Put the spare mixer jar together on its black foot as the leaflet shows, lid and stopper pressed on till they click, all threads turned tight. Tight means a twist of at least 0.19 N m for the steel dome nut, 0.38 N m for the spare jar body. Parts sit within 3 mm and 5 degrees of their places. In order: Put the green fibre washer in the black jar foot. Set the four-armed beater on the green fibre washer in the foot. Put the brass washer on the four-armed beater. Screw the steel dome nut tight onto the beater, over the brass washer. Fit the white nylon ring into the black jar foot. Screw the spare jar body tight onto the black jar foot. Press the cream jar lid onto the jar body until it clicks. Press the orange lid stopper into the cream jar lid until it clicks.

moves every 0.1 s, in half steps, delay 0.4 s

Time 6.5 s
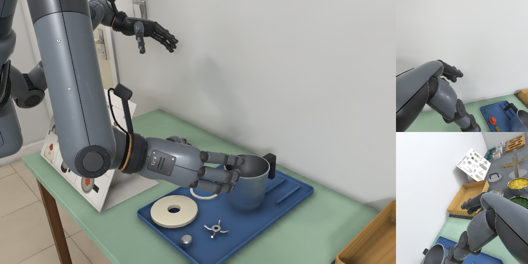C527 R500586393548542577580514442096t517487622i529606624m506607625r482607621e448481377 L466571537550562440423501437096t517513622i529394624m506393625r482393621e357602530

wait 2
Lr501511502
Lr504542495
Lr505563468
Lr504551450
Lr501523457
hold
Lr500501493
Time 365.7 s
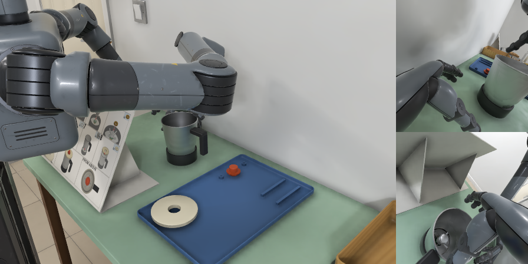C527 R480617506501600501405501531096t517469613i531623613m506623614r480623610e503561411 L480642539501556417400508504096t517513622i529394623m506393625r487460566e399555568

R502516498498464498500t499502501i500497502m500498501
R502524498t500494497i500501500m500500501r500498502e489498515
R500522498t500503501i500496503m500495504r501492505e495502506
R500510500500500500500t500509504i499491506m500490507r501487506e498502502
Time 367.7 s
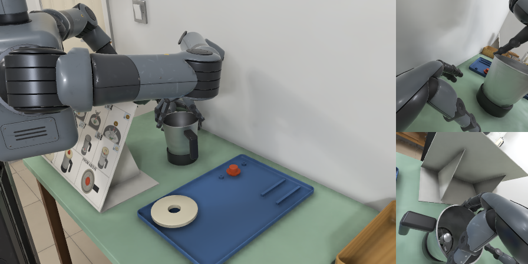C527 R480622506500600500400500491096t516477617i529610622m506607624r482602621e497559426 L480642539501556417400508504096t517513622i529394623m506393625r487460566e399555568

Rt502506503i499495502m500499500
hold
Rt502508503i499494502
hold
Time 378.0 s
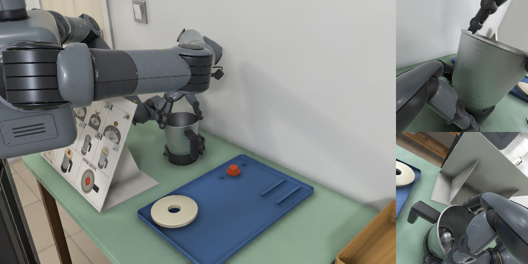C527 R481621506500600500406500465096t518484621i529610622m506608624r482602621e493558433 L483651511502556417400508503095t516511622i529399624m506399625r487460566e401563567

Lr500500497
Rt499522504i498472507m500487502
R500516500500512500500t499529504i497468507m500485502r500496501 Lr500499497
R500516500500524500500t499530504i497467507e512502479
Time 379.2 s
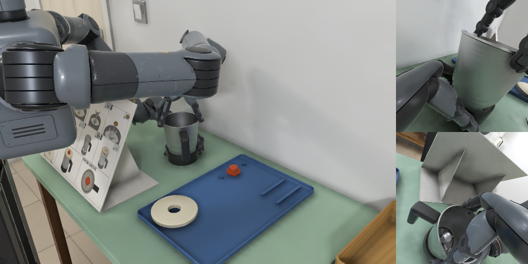C527 R481621506500600499400500494096t517483620i529609622m506607624r483601622e497558426 L483651512502556417400508503092t515509623i529399625m506402626r487458557e401563567

R498522500500532500500 Lt503479504r500499499
R498522500500532500500
R500522500500532500500
R500522500500532500500
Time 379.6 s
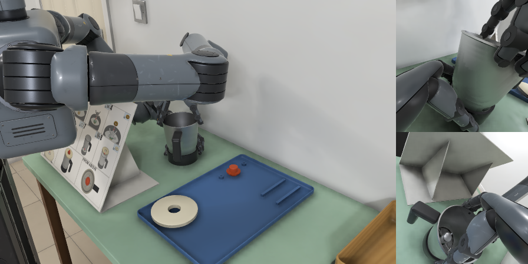C527 R481621506500600500402500519096t517483620i529609622m506607624r483601622e500558419 L483651512502556417400508503092t515509623i529399625m506402626r487458557e401563567

R500522502500534500500
R500522502500534500500e507496471 Lt504479504
R500522502500528500500e506490482
R504502502500498500500 L502502502500500500500
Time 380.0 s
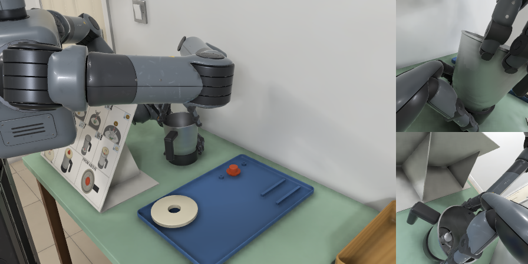C527 R480621506500600500409500542096t515483620i529609622m506607624r483602622e502558413 L483651512502556417400508504092t515509623i529399625m506402626r486457556e401563567

hold
R502504504500498500500t501536504i498473506r500497500
Rt498536504i498473506
hold
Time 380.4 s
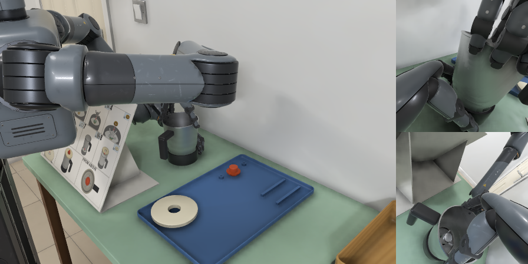C527 R480621505500600500418500557096t514483620i529609622m506607624r482602622e504555408 L483651512501556417400508504092t515509623i529399625m506402626r486457556e402563567

Ri498473506r500496501
R500508502502504500500
R500516502502508500500
R500518502500518500500
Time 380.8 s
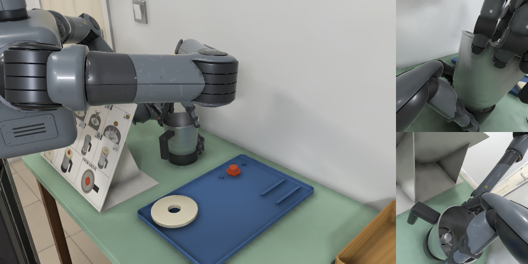C527 R480621506500600499416500554096t516484620i529609622m506607624r483602621e504556409 L483651512502556417400509504092t516509623i529399625m506402626r486457556e401563567

R500520502500528500500t503536504i498473506
R502520502502524500500
R504520502
R504520502500506500500 Lt505481504m499504500
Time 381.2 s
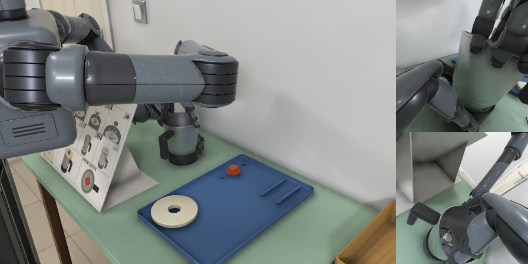C527 R480621506500600500418500558096t514484620i529609622m506607624r482602622e504556408 L483651512502556417400509504092t515509623i529399625m506402626r486457556e401563567

hold
hold
R504520502500502500500
R504518502500498500500
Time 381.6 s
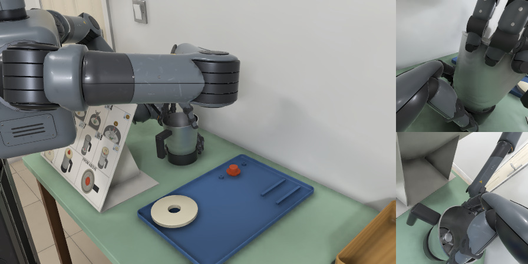C527 R480621506500600500425500566096t513484620i529609622m506608624r482602622e504555405 L483651512501556417400508505091t515509623i528400625m506402626r486457556e402562567

hold
hold
R504518500500502500500 L502502500500500500500
Lt506481504m499503500
hold
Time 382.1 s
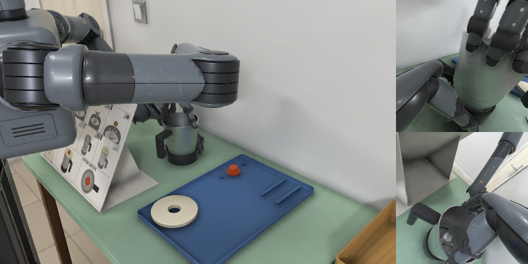C527 R480621506500600500424500565096t515484620i529609622m506607624r482602622e504555406 L483651512501556417400508505091t515509623i528400625m506403626r486457556e402562567

hold
hold
L502502502
hold
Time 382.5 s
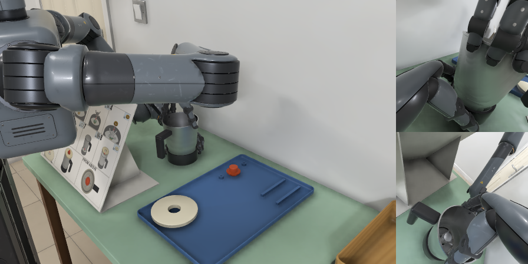C527 R480621506500600500424500565096t515483620i529609622m506607624r482602622e504555406 L483651513501556417400509505091t516509623i528399625m506403626r486457556e402562567

hold
Lt503482503i499514502m499503500
L502502502
hold
L502502502500500500500
hold
Lt501488502i499509502m499502500
Lt500496501i500503501m500501500
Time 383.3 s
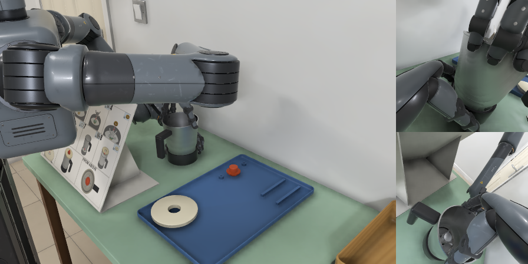C527 R480621506500600500424500565096t515484620i529609622m506607624r482602622e504555406 L483651513501556417400509505090t517508623i528400625m506404626r486457556e402562567

Lt500501500i500499500m500499500
Lt500501500i500499500m500498500
L502502502t500502500i500499500m500498500
Lt500502499i500499500m500497500
Lt500504499i500497499m500493500r500501502
Lt500503499i500497499m500493499r500502506
Lm500495499r500503506
Li500498499r500502506
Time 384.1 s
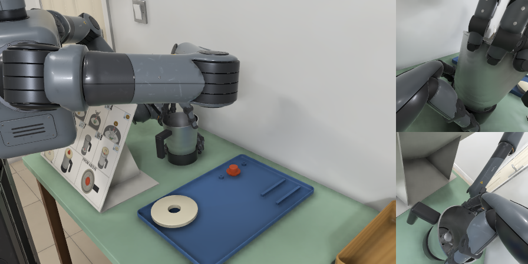C527 R480621506500600500424500565096t515484620i529609622m506607624r482602622e504555406 L482651513501556417401509505095t517510623i529396624m506401626r486457556e402562567

Li500499500m500499500r500501505
Li500501500m500499500
Li500499500
hold
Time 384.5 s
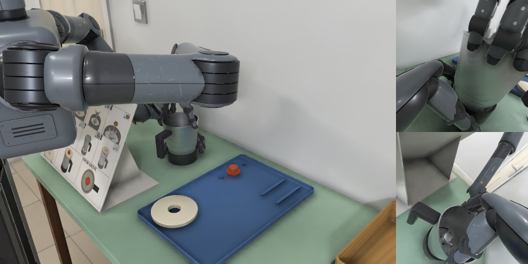C527 R480621506500600500424500565096t515484620i529609622m506607624r482602622e504555406 L482651513501556417401509505096t517513622i529394623m506394625r487460562e401562567

hold
hold
Li500501500
hold
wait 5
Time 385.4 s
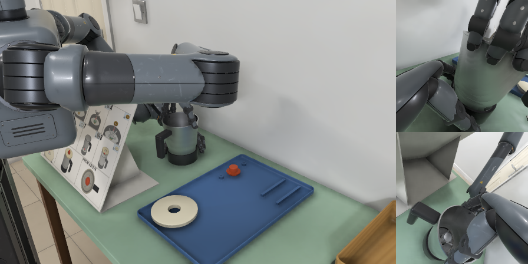C527 R480621506500600500424500565096t515484620i529609622m506607624r482602622e504555406 L482651513501556417401509505096t517513622i529394623m506393625r487460566e401562567

hold
hold
hold
L504502502
L504504504498498502500
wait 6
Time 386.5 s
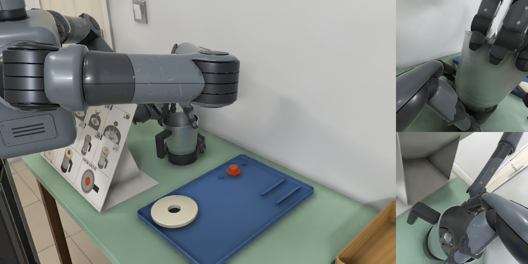C527 R480621506500600500424500565096t515484620i529609622m506607624r482602622e504555406 L483651513501556417400508504096t517513622i529394623m506393625r487460566e402563567

R504514500t501523505i499483505m500490501r500498500
R504510500t500505502i500496502m500498501r500499500
R504508500t500499500i500501500m500501500r500501500
R504506498t500500499i500502499m500502499r500502500
Rt500500499i500503498m500503498r500503500
R502502498t500499499i500503498m500503498r500503500
Rt500496497i501507495m500506496r499510496
R502500500t501490495i501513491m500511493r498515491
R500484500t501489493i502517486m500512491r498516489
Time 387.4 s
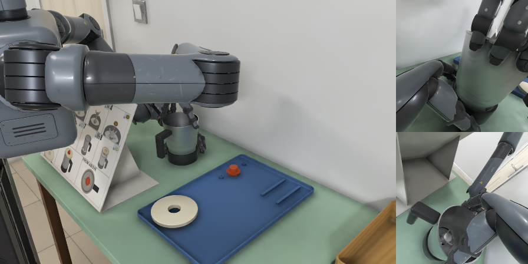C527 R480621506500600500424500565096t516480619i530611622m506609624r482603622e504555406 L483651513501556417400508504096t517513622i529394623m506393625r487460566e401563567

R500466500t501492494i501510490m500510493
R498454500t501497496i500503496r499507495
R498454500i500499501
R500472498i500498502
